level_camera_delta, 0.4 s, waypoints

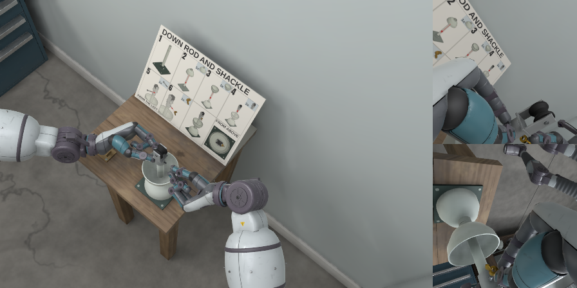R 1 1130 428, -67 19 72, -40 73 -56, 0, tips 22 48 153, 25 67 155, 9 56 78. L -62 1143 491, 83 -2 -56, -56 0 -83, 0, tips 23 -46 153, 24 -71 154, 9 -56 79. Base. Camera 1368, 10 90 42, 99 -11 0

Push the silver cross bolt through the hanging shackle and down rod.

R491500507500500500501t501506498i501493498m500500500 L500500500500500500501t502484494i503515495m500501501 B500500500
